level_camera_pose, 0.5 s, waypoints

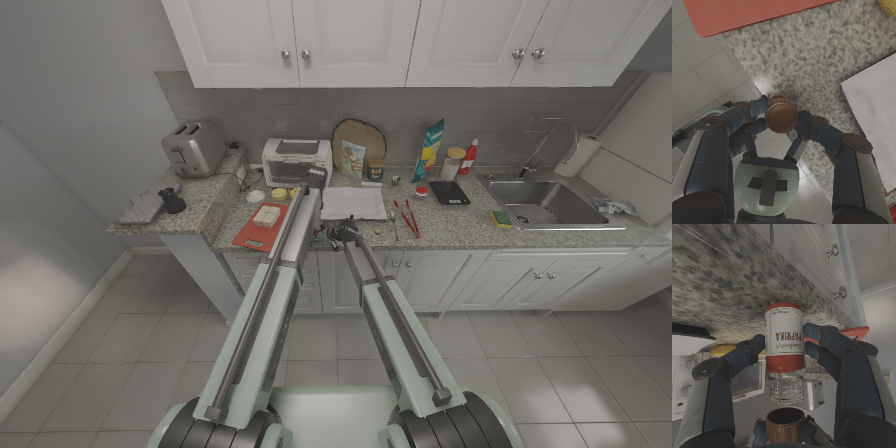R -99 734 678, -58 64 50, -66 0 -75, 38, tips 0 -27 146, 12 28 147, -12 28 147. L -104 643 687, -17 97 16, 54 -5 84, 31, tips 0 23 145, 12 -25 147, -12 -26 146. Camera 1689, 0 70 72, 100 0 0
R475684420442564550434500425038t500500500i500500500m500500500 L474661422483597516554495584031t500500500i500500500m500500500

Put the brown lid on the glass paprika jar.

R475684420442564550434500425021t500514497i500490498m500490498 L474662421481597515547496588017t500492498i500508498m500506499
